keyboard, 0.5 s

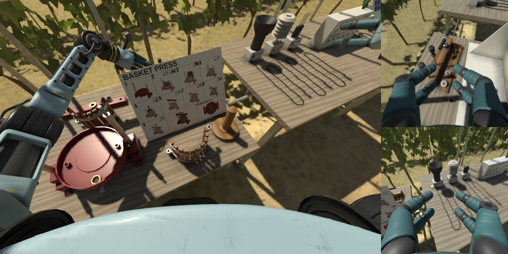R 445 206 420, -4 48 88, 100 0 5, 40, tips 19 -28 131, 19 28 131, -19 28 131, -19 -28 131. L -205 412 572, 55 68 48, 65 0 -76, 30, tips 19 23 131, 19 -23 131, -19 -23 131, -19 23 131. Base. Camera 602, 0 86 52, 100 0 0

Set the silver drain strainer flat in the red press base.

R> s1 L> a9 f25 s17 e1
